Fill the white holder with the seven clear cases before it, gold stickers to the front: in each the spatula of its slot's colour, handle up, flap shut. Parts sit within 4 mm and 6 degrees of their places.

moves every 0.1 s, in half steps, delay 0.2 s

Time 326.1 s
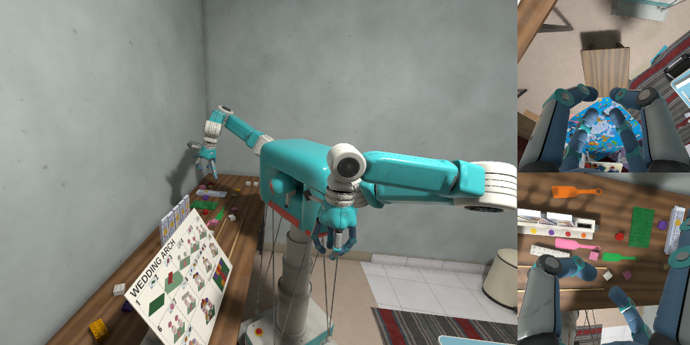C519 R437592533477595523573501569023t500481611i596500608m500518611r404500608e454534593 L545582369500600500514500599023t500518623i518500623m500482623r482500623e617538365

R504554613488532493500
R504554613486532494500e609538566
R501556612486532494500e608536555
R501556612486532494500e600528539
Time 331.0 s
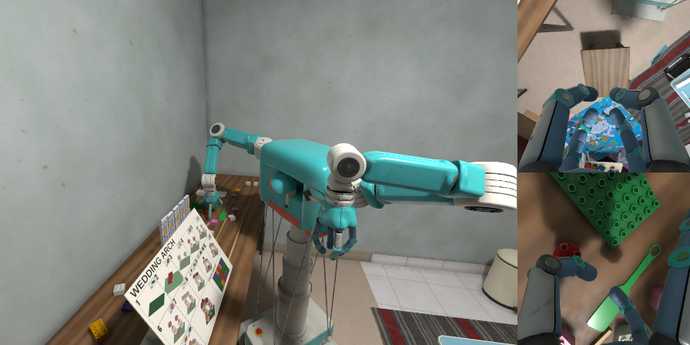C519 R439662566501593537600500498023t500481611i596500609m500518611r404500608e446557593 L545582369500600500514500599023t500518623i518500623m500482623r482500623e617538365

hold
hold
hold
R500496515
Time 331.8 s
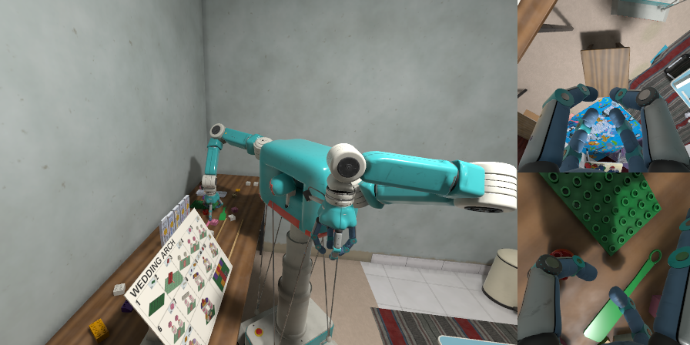C519 R439664569501593537600500498023t500481611i596500609m500518611r403500608e447558594 L545582369500600500514500599023t500518623i518500623m500482623r482500623e617538365

R501492525
R500478515
R501464498496500501500
R501460465484504502500
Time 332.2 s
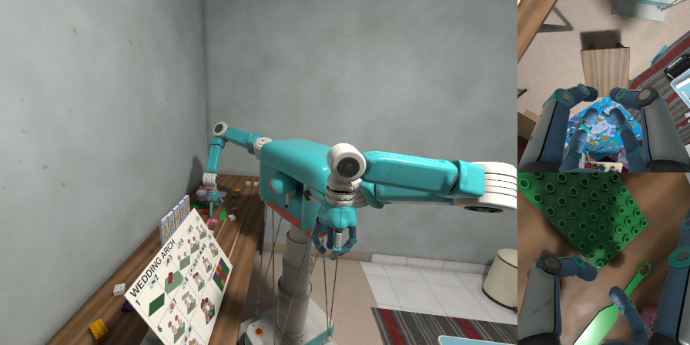C519 R438663575501593537600500498023t500481611i596500609m500518611r403500608e450556598 L545582369500600500514500599023t500518623i518500623m500482623r482500623e617538365

R498464432471508502500
R498472409461510502500
R497480399455510502500
R498486416461508502500
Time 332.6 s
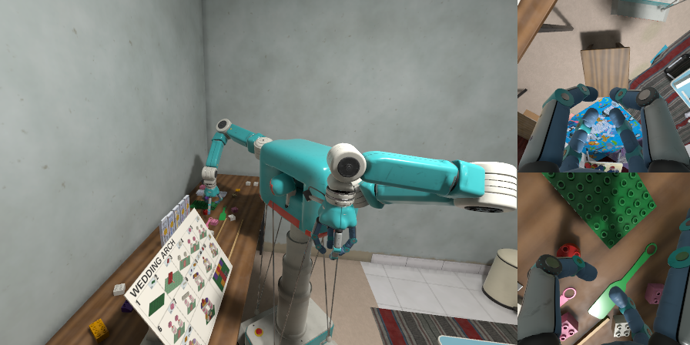C519 R438655565501597523600501494023t500481611i596500609m500518611r403500608e454552602 L545582369500600500514500599023t500518623i518500623m500482623r482500623e617538365

R500490440471506502500e496496495
R500494469e494496493
R499496490
hold
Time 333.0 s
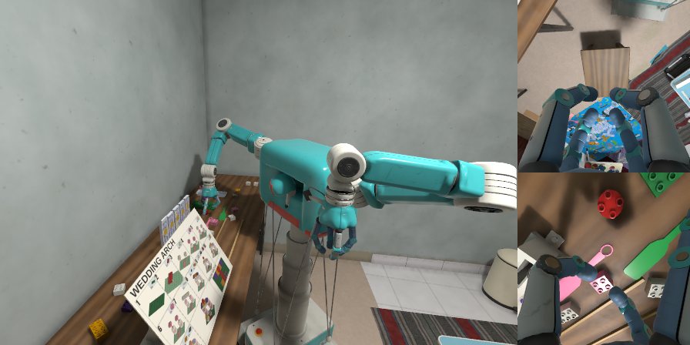C519 R438653548500600498599500488023t500481611i596500609m500518611r403500608e454551601 L545582369500600500514500599023t500518623i518500623m500482623r482500623e617538365

hold
R502520499498498501500
R503542495498496501500
R502556493500494500500
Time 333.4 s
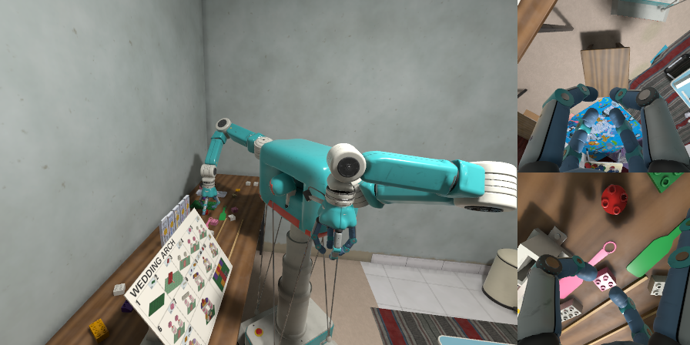C519 R437654547500600497599500488023t500481611i596500609m500518611r403500608e454551601 L545582369500600500514500599023t500518623i518500623m500482623r482500623e617538365

R501562496500494500500
R503558497500496500500
R502546499
R500528500e488518485
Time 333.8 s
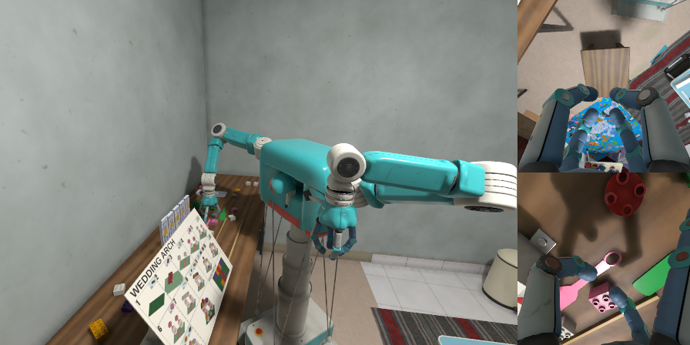C519 R438667546500600497600500492023t500481611i596500609m500518611r404500608e448558596 L545582369500600500514500599023t500518623i518500623m500482623r482500623e617538365

R500514500e490506486
R500504500e496504495
Re500504500
hold
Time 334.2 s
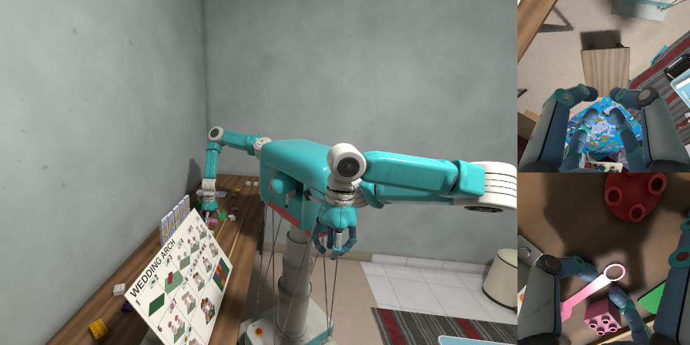C519 R438672546500600497600500493023t500482611i597500608m500518611r403500608e445562593 L545582369500600500514500599023t500518623i518500623m500482623r482500623e617538365

Rm500501501
Rt500504501m500497501
Rm500496501
Rt500504500
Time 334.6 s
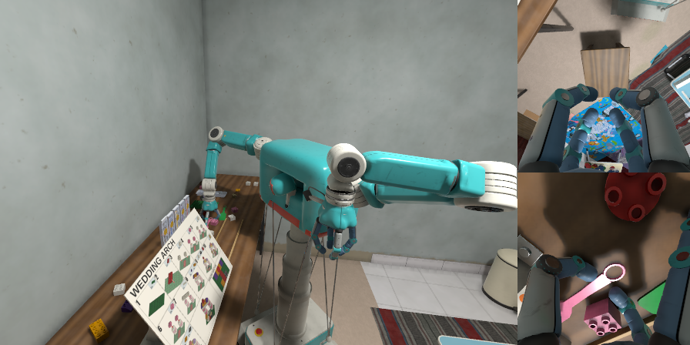C519 R438672546500600497600500493023t500482611i597500608m500518611r404500608e445562593 L545582369500600500514500599023t500518623i518500623m500482623r482500623e617538365

Rt500504500m500495500
Rt500504500m500495500
Rt500504500
Rt500500499m500498499
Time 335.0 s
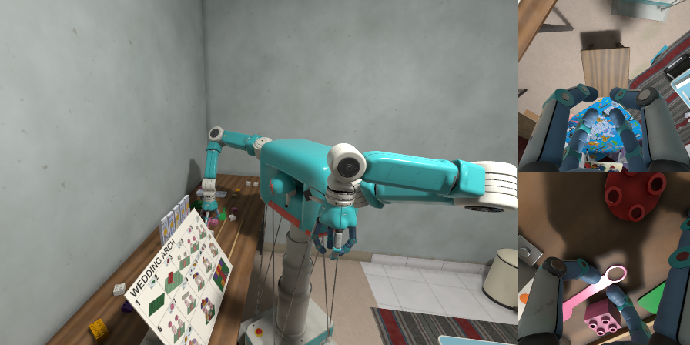C519 R438672546500600497600500493013t500487611i597500608m500513611r404500608e445562593 L545582369500600500514500599023t500518623i518500623m500482623r482500623e617538365

Rt500502498i498500502m500495497r503500502
Ri496500503m500495496r504500504
Rt500504498i496500504m500494497r505500504
Ri495500504r505500504
R500500500i495500504
Rr504500503
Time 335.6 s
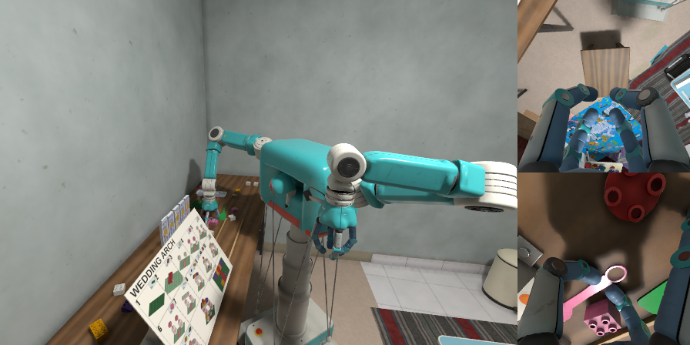C519 R438672546500600497600500493011t500487610i596500608m500512611r407500611e445562593 L545582369500600500514500599023t500518623i518500623m500482623r482500623e617538365

hold
R501498502
R501484504i495500504r504500503
R502468506500500500500
R502456508t500504498i495500504m500493496r503500502
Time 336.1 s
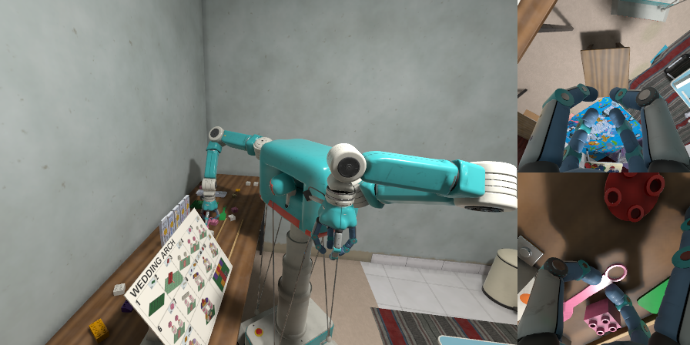C519 R438672546500600497600500493011t500488611i595500610m500512611r409500613e445562593 L545582369500600500514500599023t500518623i518500623m500482623r482500623e617538365

R503450510502502501500t500505497i495500504m500492495r503500502
R505440519508504500500t500506496i494500504r504500502
R504428528514506498500i495500504m500491494r505500503
R505416534514506498500t500507495i496500503m500490493r505500503
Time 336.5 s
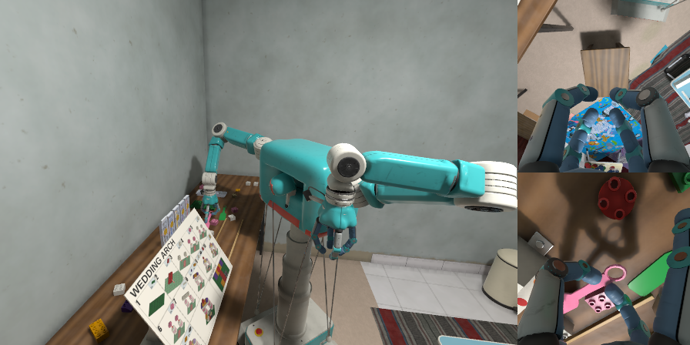C519 R438663548499600499600500492010t500488611i589500615m500511611r413500616e449557597 L545582369500600500514500599023t500518623i518500623m500482623r482500623e617538365

R507408533512504499500t500508495i496500502m500489493r504500503
R506400521510496499500t500508494i499500500m500488492r504500502
R506396498511486501500t500509494i499500500m500487491r504500502
R504400460515470502500i496500502
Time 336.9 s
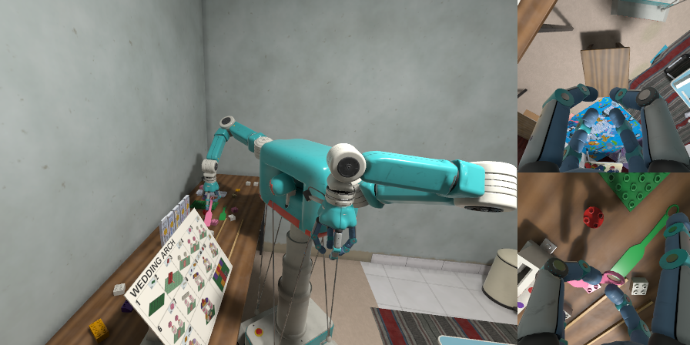C519 R439644555500600508599501488010t500488611i583500618m500512611r418500619e459548605 L545582369500600500514500599023t500518623i518500623m500482623r482500623e617538365

R503408427518456504500i494500503r503500502e453480451
R501412411519450503500e434476427
R502410408519450503500t500509493i495500502r503500501e435468414
R502414410518452504500e442466408
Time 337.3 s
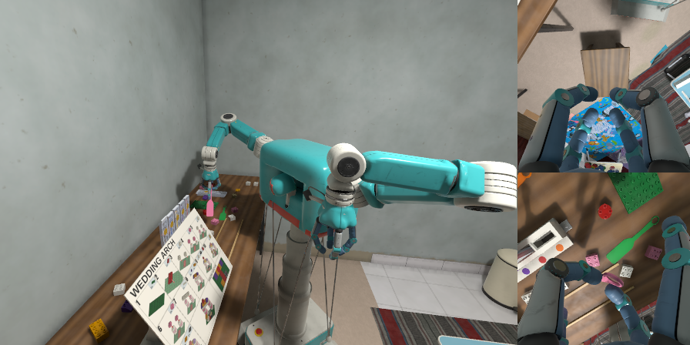C519 R440623545495598519599503514010t500488612i579500620m500512611r422500621e458544603 L545582369500600500514500599023t500518623i518500623m500482623r482500623e617538365

R501414411516452506500
R498416407515452508500
R493420405513456509500
R490422403511458509500
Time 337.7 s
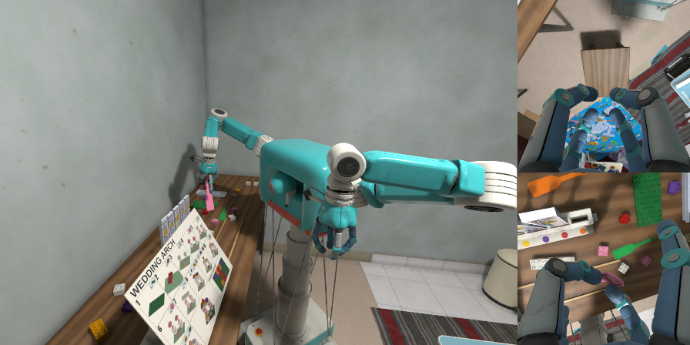C519 R439604525482594528587502550010t500488612i576500621m500512611r425500622e446536583 L545582369500600500514500599023t500518623i518500623m500482623r482500623e617538365

R490424403509460510500
R488426404509462512500e502460408
R488426402509462512500
R488426402508460512500
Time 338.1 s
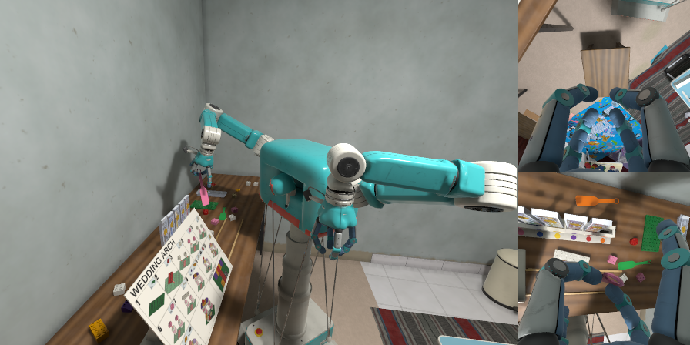C519 R436588504467590527567502574010t500488612i576500621m500512611r424500621e441528562 L545582369500600500514500599023t500518623i518500623m500482623r482500623e617538365

R488430402508460512500e523462423
R487436400507462511500e533458423
R490444395505464511500e530470421
R491458392504464514500
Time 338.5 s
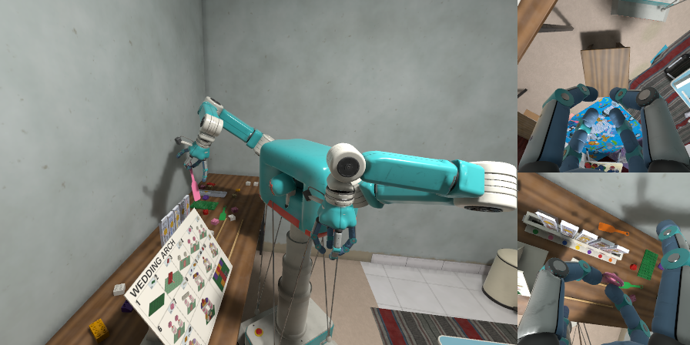C519 R432573482452585521542501591010t500488612i576500621m500512611r424500621e444520544 L545582369500600500514500599023t500518623i518500623m500482623r482500623e617538365

R490470395503468512500
R493482415503474510500
R498490438500482508500
R500494469499490504500
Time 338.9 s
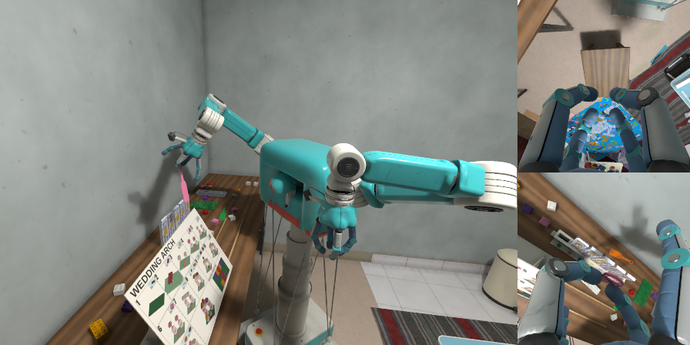C519 R430565459441580511519500598010t500488612i576500621m500512611r424500621e450516526 L545582369500600500514500599023t500518623i518500623m500482623r482500623e617538365

hold
hold
hold
R487500506501500504500
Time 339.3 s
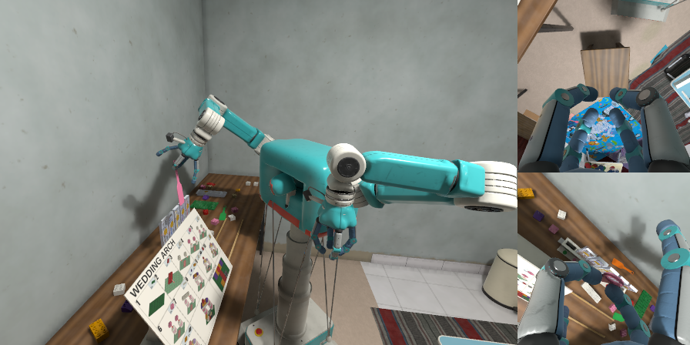C519 R429564452439579507512500599010t500488612i576500621m500512611r424500621e452517520 L545582369500600500514500599023t500518623i518500623m500482623r482500623e617538365

R472504512500500508500
R459510517501500512500
R452512521502500514500
R453518519501498512500
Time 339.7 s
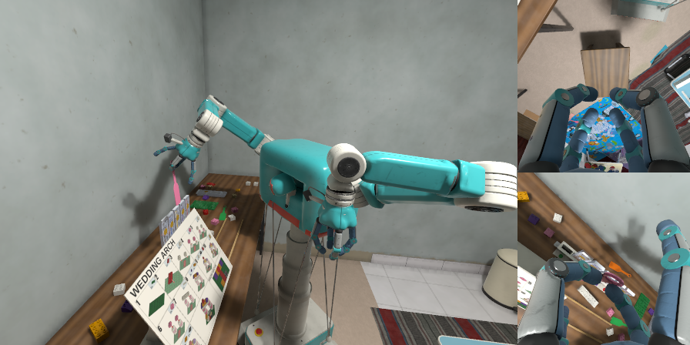C519 R425565454436576508512500599010t500488612i576500621m500512611r424500621e451517521 L545582369500600500514500599023t500518623i518500623m500482623r482500623e617538365

R457526518500498508500
R461536515501500504500
R466542513
R476540511501500502500
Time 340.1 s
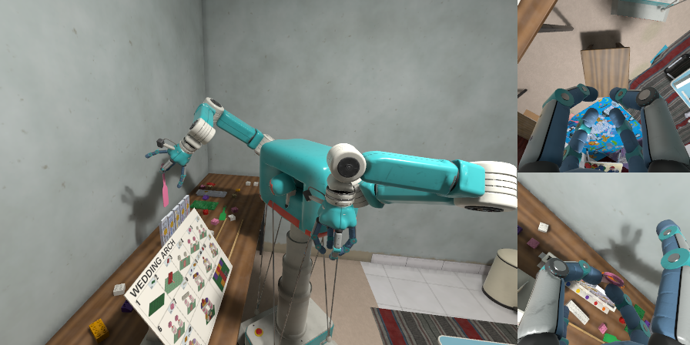C519 R415570458430571508511500599010t500488612i576500621m500512611r424500621e447520525 L545582369500600500514500599023t500518623i518500623m500482623r482500623e617538365

R486536508
R495532504
R500526500
R502514499
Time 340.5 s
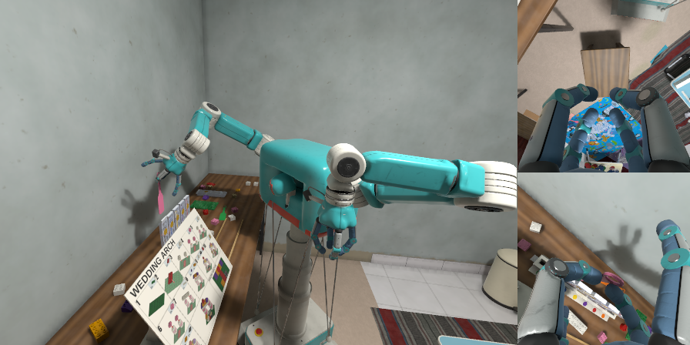C519 R410579460429570508511499599010t500488612i576500621m500512611r424500621e444525526 L545582369500600500514500599023t500518623i518500623m500482623r482500623e617538365

hold
hold
R502502501
R502508499
R504512499
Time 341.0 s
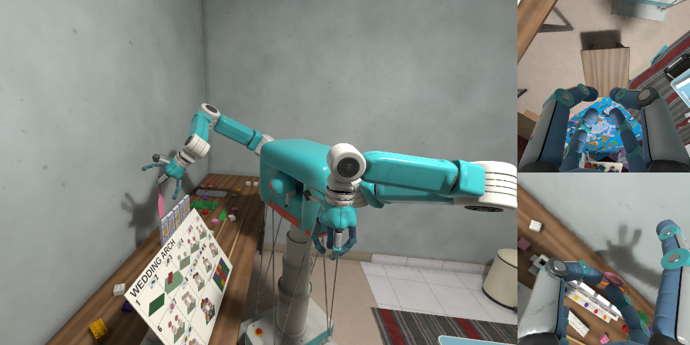C519 R410582460429570508511499599010t500488612i576500621m500512611r424500621e443527526 L545582369500600500514500599023t500518623i518500623m500482623r482500623e617538365

R504510499
R504506501
R502504501
R502508501
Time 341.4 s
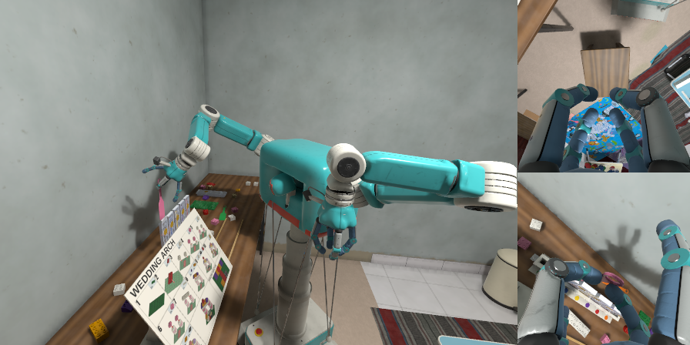C519 R410585460429570508511499599010t500488612i576500621m500512611r424500621e443528525 L545582369500600500514500599023t500518623i518500623m500482623r482500623e617538365

R502512499499500498500
R500516500
R499518502e499504496
R501518502
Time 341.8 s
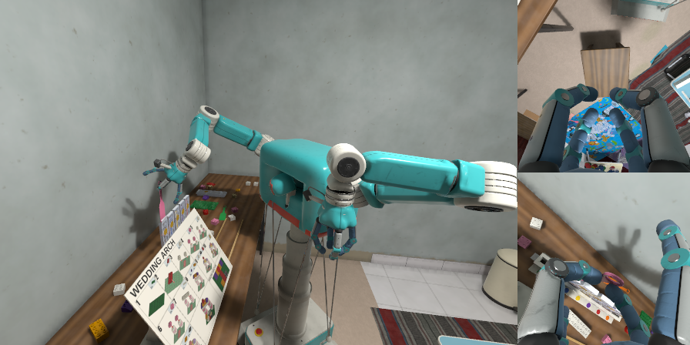C519 R410587460430571508511499599010t500488612i576500621m500512611r424500621e442529525 L545582369500600500514500599023t500518623i518500623m500482623r482500623e617538365

R502512499499500498500
R500506500
hold
hold
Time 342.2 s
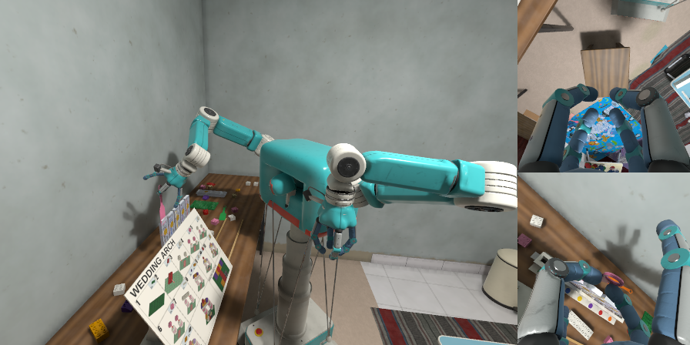C519 R410591460430571508511500599010t500488612i576500621m500512611r424500621e442530524 L545582369500600500514500599023t500518623i518500623m500482623r482500623e617538365

hold
R501518502
R501538502
R500548500499500498500t500508494m500489492
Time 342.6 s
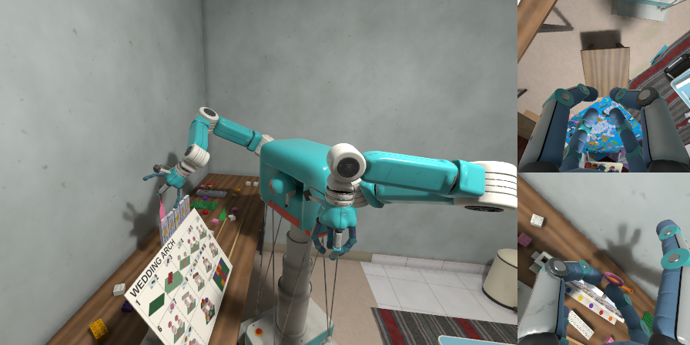C519 R410592460431571508511500599010t500488612i576500621m500512611r424500621e442530524 L545582369500600500514500599023t500518623i518500623m500482623r482500623e617538365

R500548500498500494500m500489493
R500546500498500492500t500507494m500490493
R499546502500500492500
R500546500500500492500t500507495
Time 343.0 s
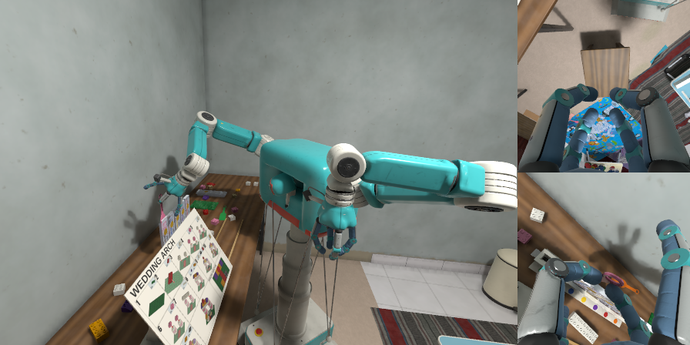C519 R410602460432573508511500599010t500488612i576500621m500512611r424500621e440536523 L545582369500600500514500599023t500518623i518500623m500482623r482500623e617538365

R500546500498500492500
R501544502498500494500
R501536502500500494500
R500520500
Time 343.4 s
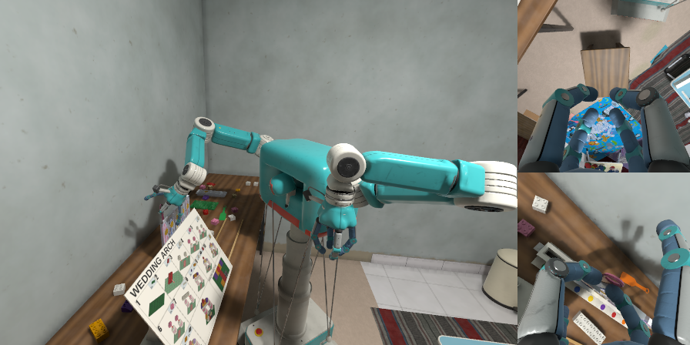C519 R410613459437577507511500599010t500488611i576500621m500512612r424500621e438542522 L545582368500600500514500599023t500518623i518500623m500482623r482500623e617538365

hold
hold
hold
Rt500503498m500495497
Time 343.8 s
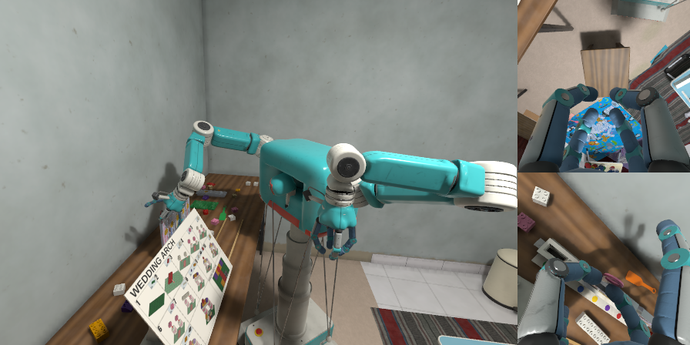C519 R409618460439579508511499599010t500488611i576500621m500512612r424500621e437545521 L545582369500600500514500599023t500518623i518500623m500482623r482500623e617538365

Rt500500501m500499500
Rt500498500m500502500
Rt500497500m500503500
Rt500495499i501500499m500505500r499500499
Ri509500495r490500495
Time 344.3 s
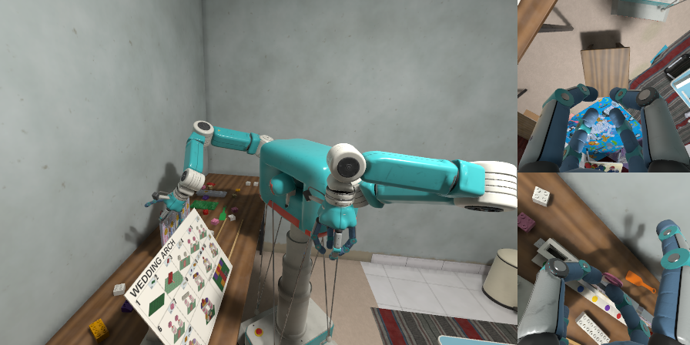C519 R409618460439579508511499599011t500488612i576500621m500512612r424500621e437545521 L545582369500600500514500599023t500518623i518500623m500482623r482500623e617538365

Ri512500493r488500494
Ri516500491r485500491
R506496500498500494500i510500494r490500493
R515494500497500482500i507500495r491500493
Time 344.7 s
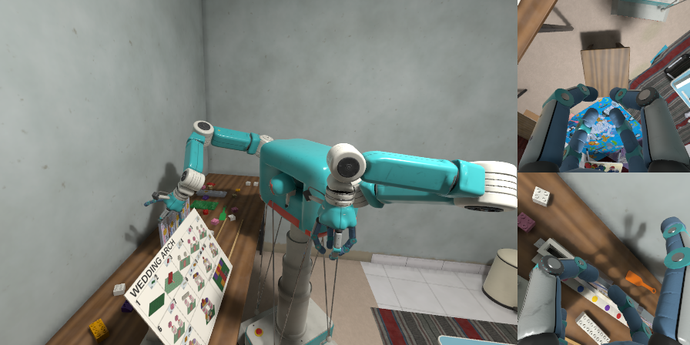C519 R409618460439579508511499599020t500483611i582500618m500516612r418500618e437545522 L545582369500600500514500599023t500518623i518500623m500482623r482500623e617538365

R521496501496502476500i505500496
R523502500496502476500r496500497
R516508498497502482500r497500498
R504516499i501500499
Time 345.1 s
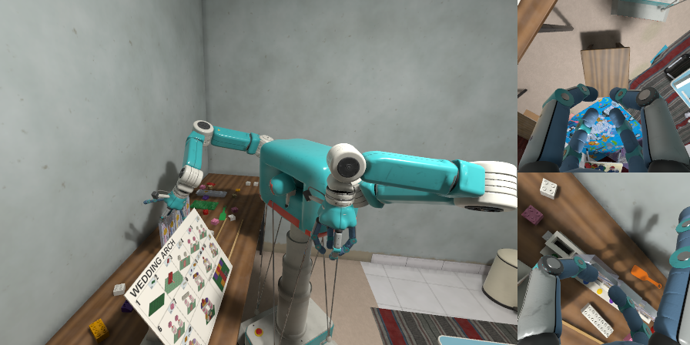C519 R412618459448585506512500599020t500483611i593500611m500516612r406500610e437545524 L545582369500600500514500599023t500518623i518500623m500482623r482500623e617538365

R492516502501500498500
R485504504
R482494503i501500499
R480492503i502500498
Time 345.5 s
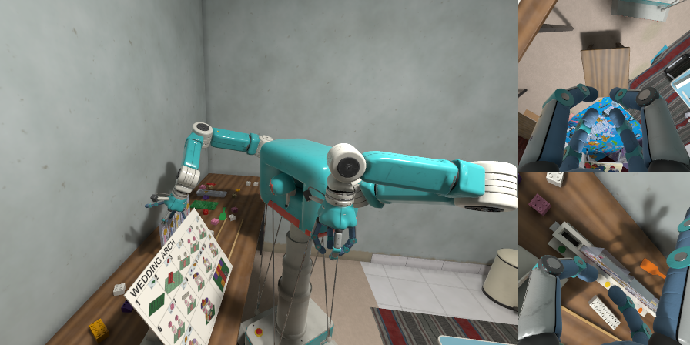C519 R413621459455589506513500599020t500483611i595500609m500516612r403500608e436547524 L545582369500600500514500599023t500518623i518500623m500482623r482500623e617538365

R480494503
R480496503
R480498503
R482500503
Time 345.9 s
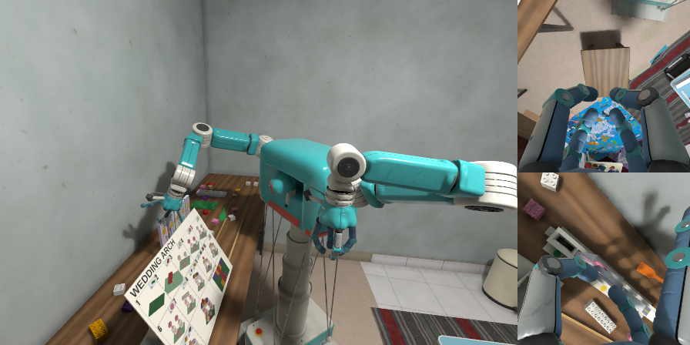C519 R409621460455589506513500599020t500483611i595500610m500516612r403500608e435548525 L545582369500600500514500599023t500518623i518500623m500482623r482500623e617538365

R486502504
R492506502
R498506501
R501508502m500501500
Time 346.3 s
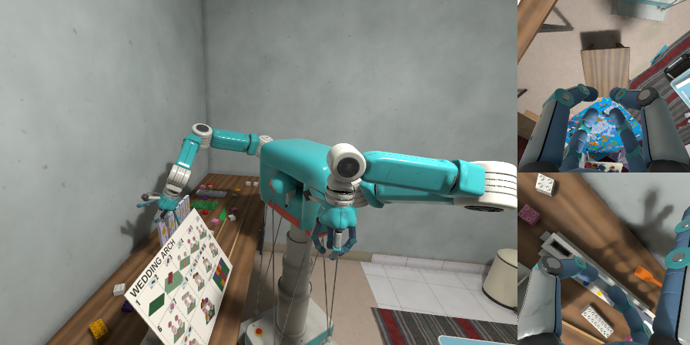C519 R405621460455589506513500599020t500483611i595500610m500516612r403500608e435549525 L545582369500600500514500599023t500518623i518500623m500482623r482500623e617538365

R501508502
hold
Rt500500501
hold
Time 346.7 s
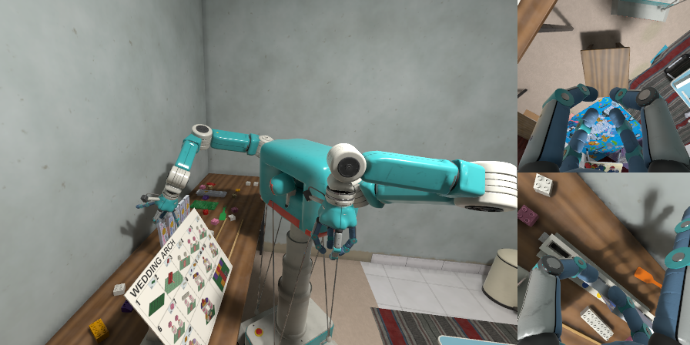C519 R405622460455589506513500599020t500483610i595500610m500516610r403500608e435549525 L545582369500600500514500599023t500518623i518500623m500482623r482500623e617538365

hold
R512504499t500498502m500503502
R518500499m500504502
R515482500t500497502
R508460500m500504502e505474505
R504448501t500499500m500501500e506466509
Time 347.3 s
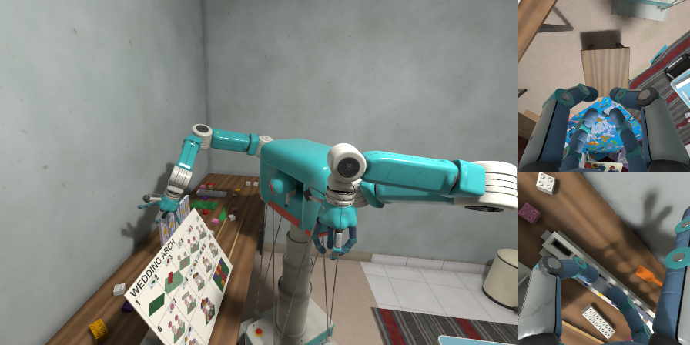C519 R407622460455589506513500599022t500483611i595500610m500518611r403500608e435549525 L545582369500600500514500599023t500518623i518500623m500482623r482500623e617538365

R504450501m500499499
R502468499
hold
hold
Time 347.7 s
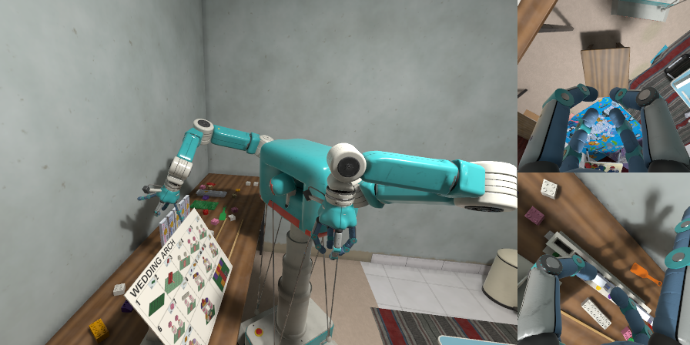C519 R407612460455589506513500599025t500481612i595500610m500520611r403500608e436543526 L545582369500600500514500599023t500518623i518500623m500482623r482500623e617538365

hold
hold
Rm500500501
Rt500492506m500508507
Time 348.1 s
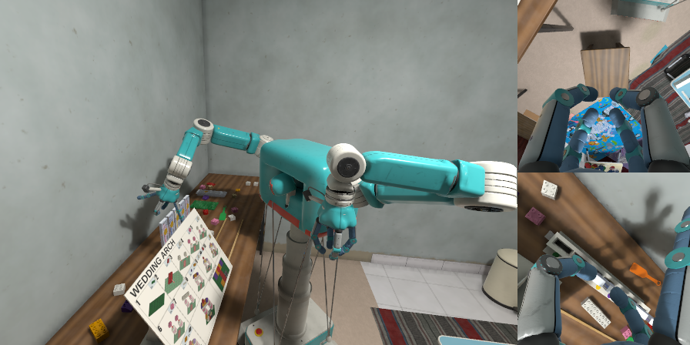C519 R407612460455589506513500599025t500481612i595500610m500519611r403500608e436543526 L545582369500600500514500599023t500518623i518500623m500482623r482500623e617538365

Rt500477512m500527514
Rt500460513m500544513
Rt500457507m500545506
Rm500530500
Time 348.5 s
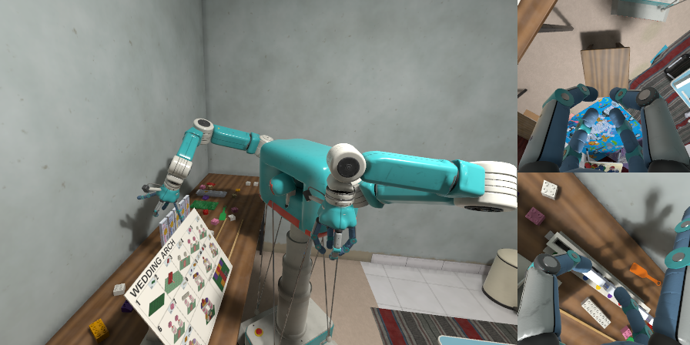C519 R407612460455589506513500599051t500468620i595500610m500532621r403500608e436543526 L545582369500600500514500599023t500518623i518500623m500482623r482500623e617538365

Rt500482497m500517496
Rm500507498
hold
R503496510t500505500m500495500
